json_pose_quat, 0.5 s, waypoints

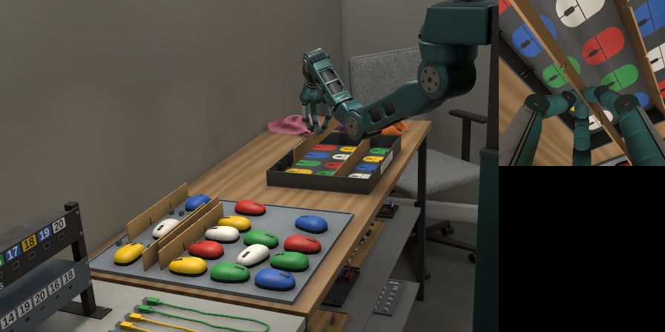R 623 -166 127, -4 0 -100, -75 66 3, 0, tips 0 -7 151, 9 5 153, -6 3 151. Base. Camera -669 1366 701, 69 -65 -32, -70 -71 -7
{"arm": {"position": [0.623, -0.166, 0.127], "rotation": [0.017, 0.415, -0.910, -0.007], "gripper": 0.000, "thumb": [0.000, -0.007, 0.151], "index": [0.009, 0.005, 0.153], "middle": [-0.006, 0.003, 0.151]}, "base": [0.000, 0.000, 0.000]}

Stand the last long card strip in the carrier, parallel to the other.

{"arm": {"position": [0.622, -0.180, 0.112], "rotation": [0.019, 0.418, -0.908, -0.002], "gripper": 0.020, "thumb": [0.000, 0.012, 0.139], "index": [-0.019, -0.011, 0.131], "middle": [0.018, -0.011, 0.132]}}
